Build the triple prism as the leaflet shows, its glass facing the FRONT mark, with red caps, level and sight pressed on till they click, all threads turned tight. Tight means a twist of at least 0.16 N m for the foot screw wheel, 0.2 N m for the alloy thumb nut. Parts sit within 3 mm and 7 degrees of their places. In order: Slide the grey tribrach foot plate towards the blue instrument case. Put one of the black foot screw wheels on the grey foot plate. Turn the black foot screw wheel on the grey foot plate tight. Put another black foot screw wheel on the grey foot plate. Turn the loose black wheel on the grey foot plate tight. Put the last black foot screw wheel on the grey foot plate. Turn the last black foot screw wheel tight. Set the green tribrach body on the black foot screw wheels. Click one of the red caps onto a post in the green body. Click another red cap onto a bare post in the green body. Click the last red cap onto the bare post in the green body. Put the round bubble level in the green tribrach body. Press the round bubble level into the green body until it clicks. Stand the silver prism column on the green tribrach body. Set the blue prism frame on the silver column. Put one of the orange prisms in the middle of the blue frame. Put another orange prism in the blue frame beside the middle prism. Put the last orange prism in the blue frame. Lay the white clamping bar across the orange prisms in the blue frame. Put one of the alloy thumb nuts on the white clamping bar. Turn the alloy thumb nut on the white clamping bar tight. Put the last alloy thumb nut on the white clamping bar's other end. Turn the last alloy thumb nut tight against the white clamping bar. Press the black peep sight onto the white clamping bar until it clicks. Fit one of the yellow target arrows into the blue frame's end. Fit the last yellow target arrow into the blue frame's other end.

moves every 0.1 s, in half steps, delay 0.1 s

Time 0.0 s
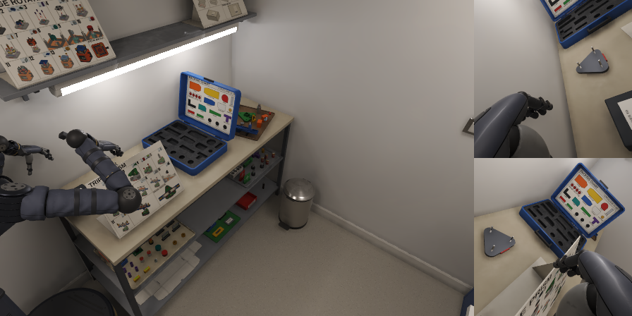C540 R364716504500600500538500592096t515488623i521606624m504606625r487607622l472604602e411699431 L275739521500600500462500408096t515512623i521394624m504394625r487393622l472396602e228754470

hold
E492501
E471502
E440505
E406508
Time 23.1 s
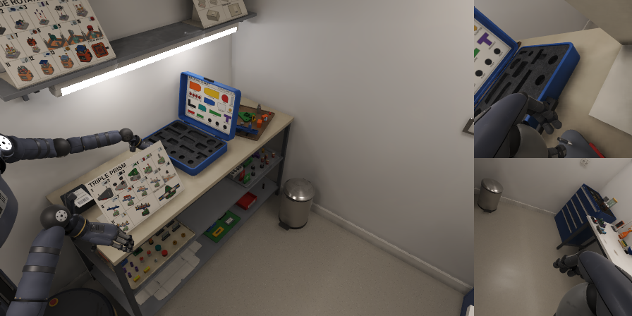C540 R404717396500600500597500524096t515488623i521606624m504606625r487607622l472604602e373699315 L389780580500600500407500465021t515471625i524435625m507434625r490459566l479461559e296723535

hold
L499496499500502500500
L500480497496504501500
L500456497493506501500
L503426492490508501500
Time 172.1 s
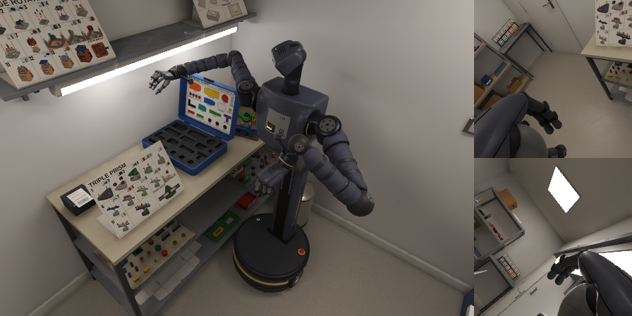C540 R403684619438554443487421440049t515515624i524579625m506579625r490540566l479539560e513662671 L529702448500600500592499539021t515471625i524435625m507435625r490459566l479461560e607699427

B500500422
B500500420
R500500502 L500500500 B500500418
B500500418
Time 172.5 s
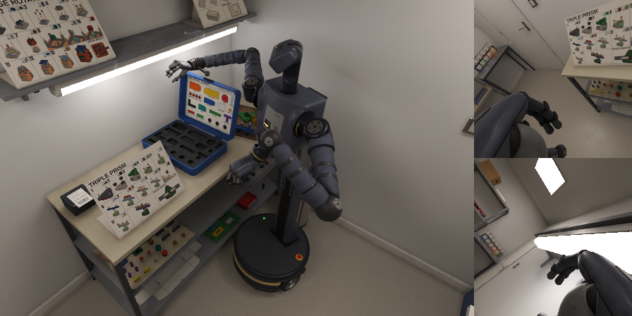C540 R421684658426553458473421445049t515515624i524579625m506579625r490540566l479539560e541662683 L504701462501600500599500516021t515471625i524435625m507435625r490459566l479461560e575699423

B500500418
B500500420
R502498499 B500500422
B500500426
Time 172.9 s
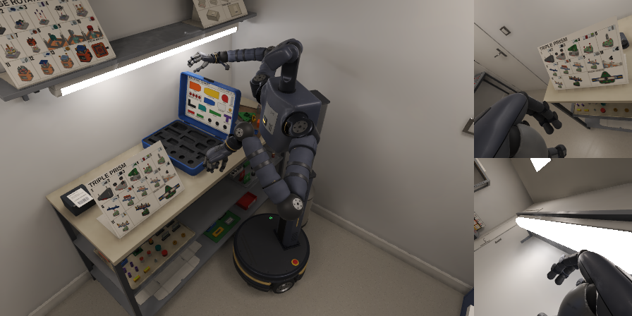C540 R449684692419553477461421453049t515515624i524579625m506579625r490540566l479539560e571662687 L483702482501600500600499492021t515471625i524435625m507435625r490459566l479461560e542699427

B500500431
B500500438
R499500498 B500500445
B500500452
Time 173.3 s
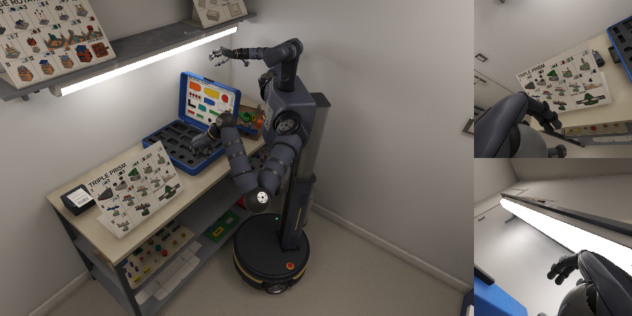C540 R475684712416553492453421461049t515515624i524579625m506579625r490540566l479539560e590662686 L470701500500600500597499475021t515471625i524435625m507435625r490459566l479461560e523699434

R499500499 L500500497 B500500460
B500500469
R497498497 B500500479
B500500488
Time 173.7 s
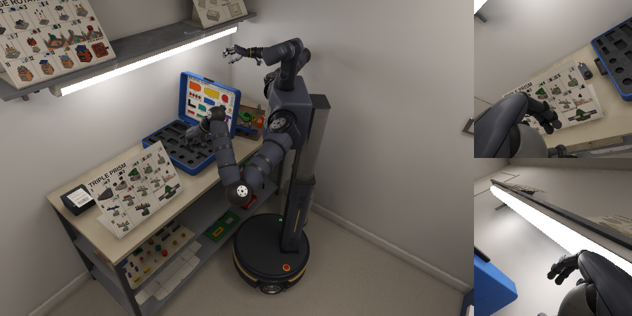C540 R496684724416553503449421467049t515515624i524579625m506579625r490540566l479539560e607662683 L463701514500600500593499462021t515471625i524435625m507435625r490459566l479461560e506699442

R496500496 L500500497
hold
hold
hold
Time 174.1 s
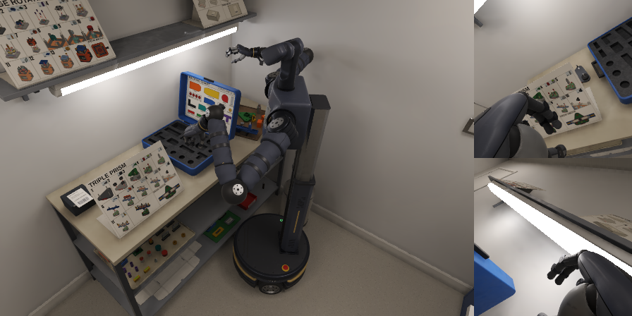C540 R497684724416553504448421468049t515515624i524579625m506579625r490540566l479539560e608663683 L463701515500600500592500461021t515471625i524435625m507435625r490459566l479461560e505698442

hold
R500502500 L500502500
R500512500e500512500 L500512500e500512500
R500524500e500526500 L500526500e500526500
R500536500e500538500 L500538500e500538500
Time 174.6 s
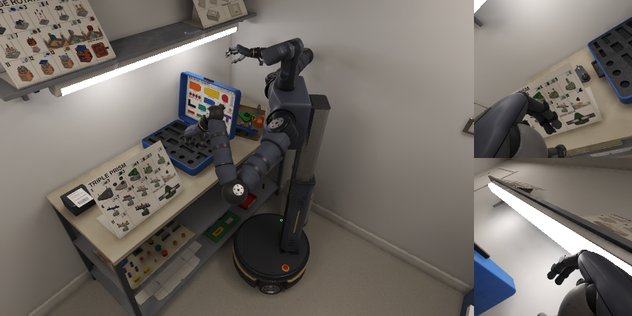C540 R497685724416553505448421468049t515515624i524579625m506579625r490540566l479539560e608663683 L463702515500600500592500461021t515471625i524435625m507435625r490459566l479461560e506699442

R500548500e500544500 L500546500e504544498
R500550500e499544501 L500548500e504544498
R500546500e499542501 L500546500e504542498
R500540500e500538500 L500540500e501538499
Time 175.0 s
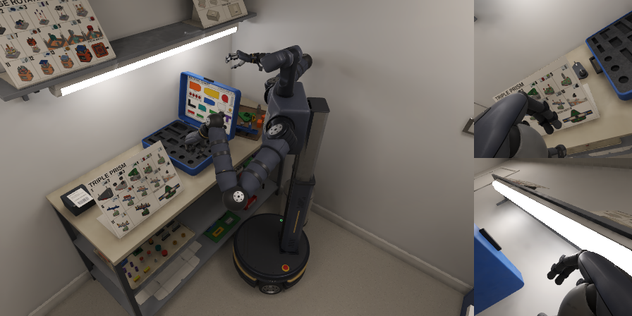C540 R497695724416553504448421468049t515515624i524579625m506579625r490540566l479539560e608672683 L463712515500600500592500461021t515471625i524435625m507435625r490459566l479461560e506708442

R501538499e500538500 L500538500e500538500
R501536499e501536499 L500536500e497538500
R500540500e501540499 L500540500e499542501
R500540500e500540500 L500540500e500542500
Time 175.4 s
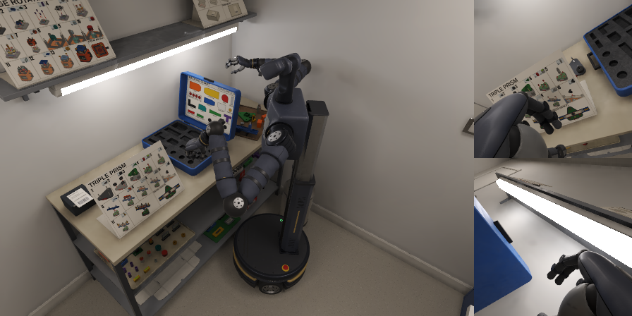C540 R497704724416553505448421468049t515515624i524579625m506579625r490540566l479539560e608683683 L463722515500600500592500461021t515471625i524435625m507435625r490459566l479461560e506719442

R500538500e500540500 L500538500e500540500
R500538500e500538500 L500538500e500538500
R500536500e500538500 L500536500e500538500
R500534500e500536500 L501536499e500536500
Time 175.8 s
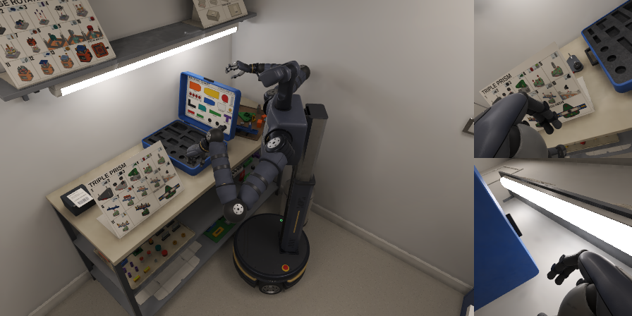C540 R497713724416553504448421468049t515515624i524579625m506579625r490540566l479539560e608691683 L463730515500600500592500461021t515471625i524435625m507435625r490459566l479461560e506727442

R500532500e500536500 L501532499e497536500
R500524500e501532499 L500524500e492530503
R500512500 Le494516500
L500502500
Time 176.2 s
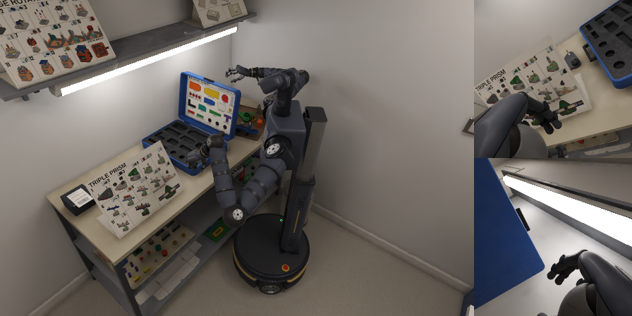C540 R497719724416553505448421468049t515515624i524579625m506579625r490540566l479539560e608697683 L463736515500600500592500461021t515471625i524435625m507435625r490459566l479461560e505733442

hold
hold
hold
R493512510496510496500
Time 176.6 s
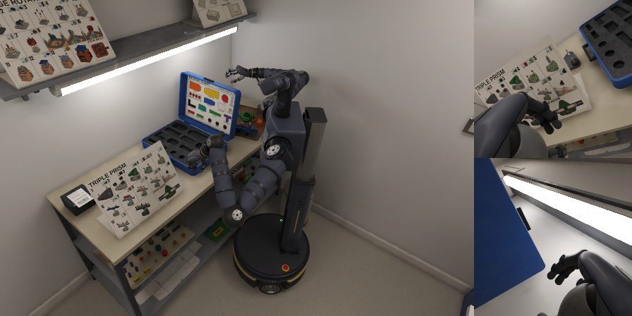C540 R497719724416553505448421468049t515515624i524579625m506579625r490540566l479539560e608697683 L463736515500600500592500461021t515471625i524435625m507435625r490459566l479461560e505733442

R487528523491520489500
R481546539484534482500
R476558551479544478500
R477562555478546477500
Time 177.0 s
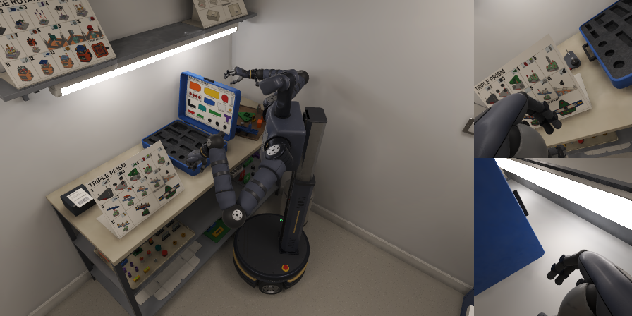C540 R494726731423562514437424486049t515515624i524579625m506579625r490540566l479539560e606696684 L463736515500600500592500461021t515471625i524435625m507435625r490459566l479461560e505733442

R480560555478544477500
R481556551478544480500
R483552549479542481500
R484548548482540484500
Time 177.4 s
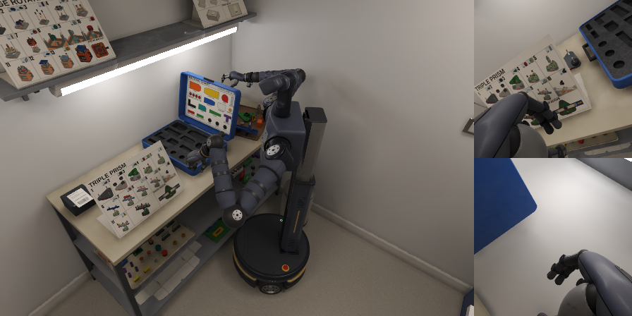C540 R491739743440576524426435520049t515515624i524579625m506579625r490540566l479539560e600696687 L463736515500600500592500461021t515471625i524435625m507435625r490459566l479461560e505733442

R483544546484538485500
R484538545484538485500
R484534545484536488500
R483534546484536491500
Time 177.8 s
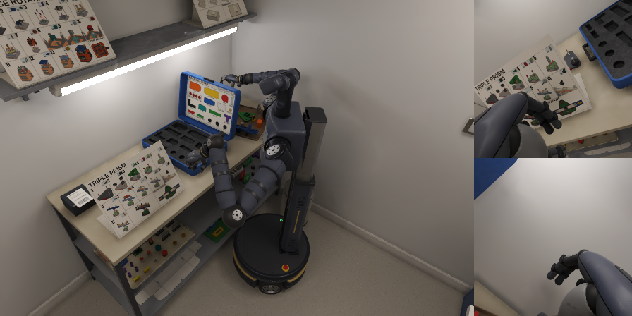C540 R488749753456585528429448548049t515515624i524579625m506579625r490540566l479539560e592697692 L463736515500600500592500461021t515471625i524435625m507435625r490459566l479461560e505733442

R483534552485538492500
R484534556485540492500
R484534556485540492500
R485532549485536492500
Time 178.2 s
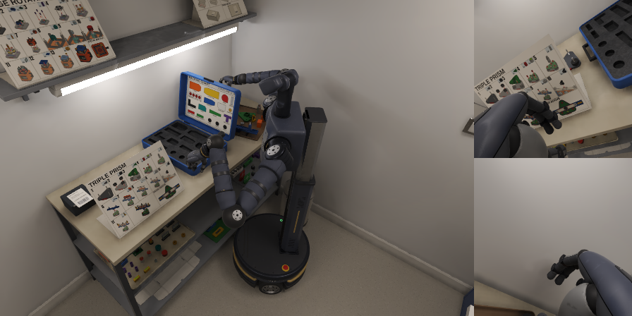C540 R485755763468590528441457569049t515515624i524579625m506579625r490540566l479539560e583700696 L463736515500600500592500461021t515471625i524435625m507435625r490459566l479461560e505733442

R489530542487530494500
R492530536488526495500
R493532532488524495500
R491536527488522492500
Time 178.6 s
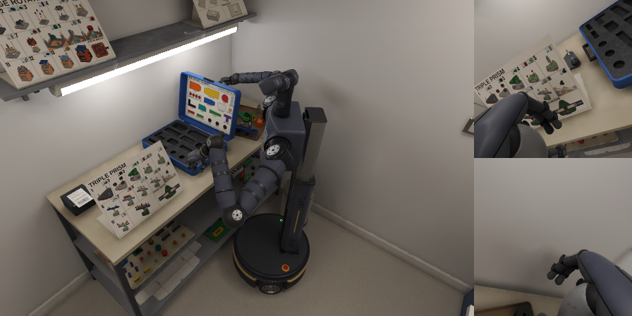C540 R483764773479595524459470586049t515515624i524579625m506579625r490540566l479539560e568707699 L463736515500600500592500461021t515471625i524435625m507435625r490459566l479461560e505733442

R491542525487522491500
R490548520485522489500
R490552518484520485500
R489550512484516485500
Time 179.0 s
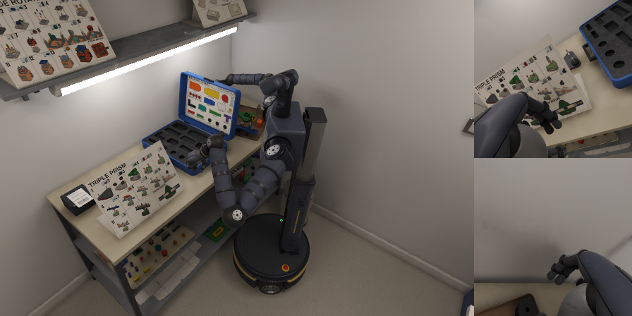C540 R481773777489598516472482594049t515515624i524579625m506579625r490540566l479539560e555713699 L463736515500600500592500461021t515471625i524435625m507435625r490459566l479461560e505733442

R492544506488512486500
R496526502494506492500
hold
hold
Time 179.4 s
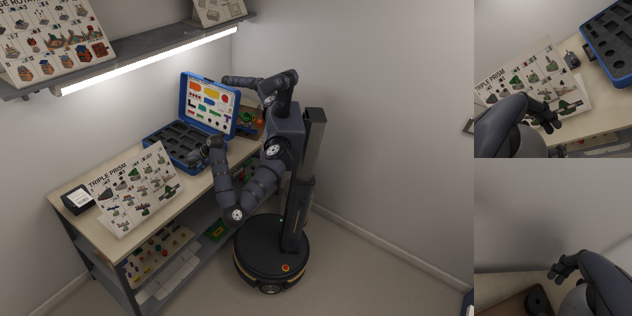C540 R480781778498600508478492597049t515515624i524579625m506579625r490540566l479539560e546717698 L463736515500600500592499461021t515471625i524435625m507435625r490459566l479461560e505733442

hold
hold
hold
R501518501
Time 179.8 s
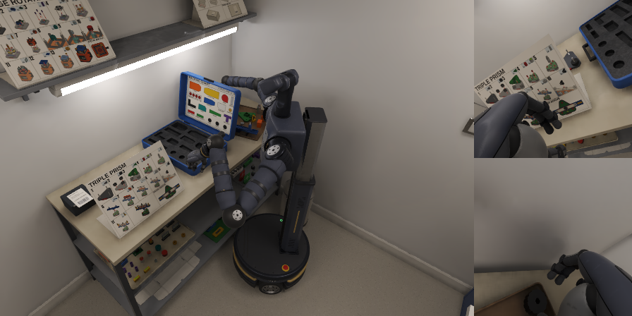C540 R480781778498600508478491597049t515515624i524579625m506579625r490540566l479539560e546717698 L463736515500600500592500461021t515471625i524435625m507435625r490459566l479461560e505733442

R503536503
R501542501
R500538500
R501526493
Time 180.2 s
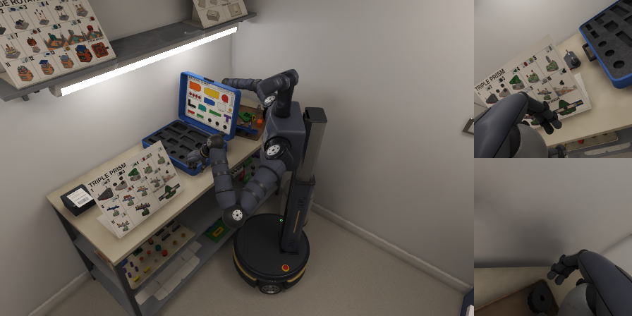C540 R481787778498600508478492597049t515515624i524579625m506579625r490540566l479539560e544719697 L463736515500600500592500461021t515471625i524435625m507435625r490459566l479461560e505733442

R502514486
R506506481499500499500
R507504477496500499500
R505506480490500496500
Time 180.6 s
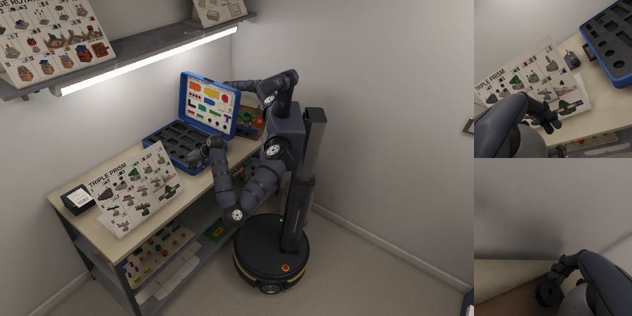C540 R481791775498600508478492597050t515515624i524579625m506580625r490540566l479539560e547719698 L463736515500600500592500461021t515471625i524435625m507435625r490459566l479461560e505733442

R502508486487500496500
R500504492490500499500
hold
hold
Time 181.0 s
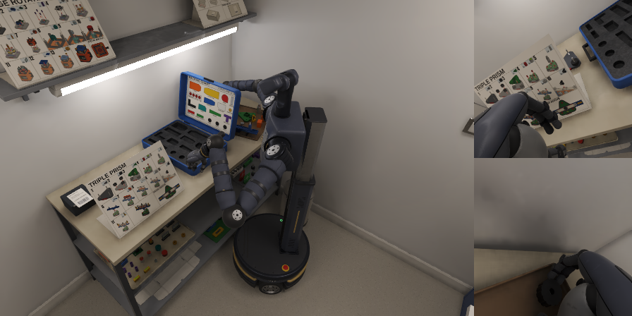C540 R482792773500600501478499597050t515515624i524579625m506579625r490540566l479539560e546719698 L463736515500600500592500461021t515471625i524435625m507435625r490459566l479461560e505733442

hold
hold
Rt500502500i500497500m500497500
R500500500499500499500t500507500r500500499l500500499
Rt500503500r499500500
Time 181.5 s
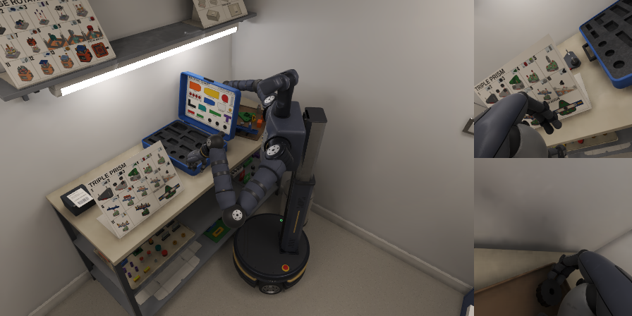C540 R482792772500600500478500597047t515516624i524578625m506578625r490540566l479539560e546719698 L463736515500600500592500461021t515471625i524435625m507435625r490459566l479461560e505733442

Rt500509500i500494500m500495500
R500500500t500503500i500496500
Ri500496500m500495500
Rt500497500i500501500m500495500r501500500
